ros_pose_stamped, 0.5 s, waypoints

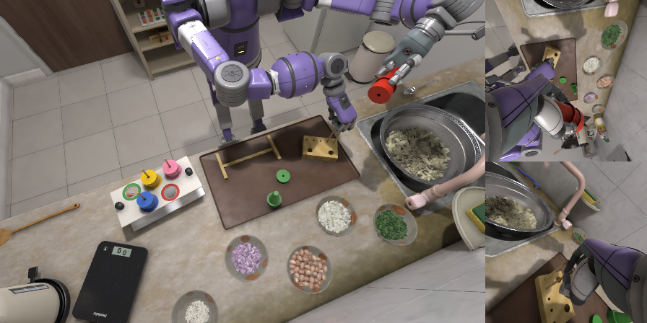R 467 198 136, 2 -5 -100, 95 32 1, 0, tips 18 37 105, 20 53 108, 6 44 70, -10 41 62. L 535 194 398, 45 -89 -6, 18 2 98, 32, tips 17 -22 124, 24 -68 125, 6 -70 125, -10 -43 56. Base. Camera 814 -256 855, -42 13 -90, 34 94 -2
right_pose: {position: {x: 0.4671, y: 0.1979, z: 0.1358}, orientation: {x: 0.585, y: 0.811, z: -0.015, w: 0.025}}
right_gripper: {position: 0.0000}
right_thumb: {thumb_x: 0.0179, thumb_y: 0.0369, thumb_z: 0.1054}
right_index: {index_x: 0.0195, index_y: 0.0529, index_z: 0.1077}
right_middle: {middle_x: 0.0062, middle_y: 0.0437, middle_z: 0.0697}
right_ring: {ring_x: -0.0099, ring_y: 0.0407, ring_z: 0.0616}
left_pose: {position: {x: 0.5346, y: 0.1944, z: 0.3984}, orientation: {x: 0.691, y: 0.228, z: 0.103, w: 0.678}}
left_gripper: {position: 0.0317}
left_thumb: {thumb_x: 0.0170, thumb_y: -0.0223, thumb_z: 0.1240}
left_index: {index_x: 0.0243, index_y: -0.0685, index_z: 0.1247}
left_middle: {middle_x: 0.0062, middle_y: -0.0695, middle_z: 0.1250}
left_ring: {ring_x: -0.0099, ring_y: -0.0431, ring_z: 0.0558}
base: {forward: 0.0000, left: 0.0000, turn_left: 0.000}

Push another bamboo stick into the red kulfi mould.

right_pose: {position: {x: 0.4667, y: 0.1975, z: 0.1592}, orientation: {x: 0.585, y: 0.811, z: -0.015, w: 0.022}}
right_thumb: {thumb_x: 0.0185, thumb_y: 0.0416, thumb_z: 0.1032}
right_index: {index_x: 0.0201, index_y: 0.0482, index_z: 0.1051}
right_middle: {middle_x: 0.0062, middle_y: 0.0437, middle_z: 0.0648}
right_ring: {ring_x: -0.0099, ring_y: 0.0417, ring_z: 0.0571}
left_pose: {position: {x: 0.5346, y: 0.1944, z: 0.3985}, orientation: {x: 0.691, y: 0.228, z: 0.103, w: 0.678}}
left_gripper: {position: 0.0164}
left_thumb: {thumb_x: 0.0217, thumb_y: -0.0631, thumb_z: 0.1078}
left_index: {index_x: 0.0210, index_y: -0.0485, index_z: 0.1180}
left_middle: {middle_x: 0.0052, middle_y: -0.0488, middle_z: 0.1161}
base: {forward: 0.0001, left: -0.0002, turn_left: 0.000}
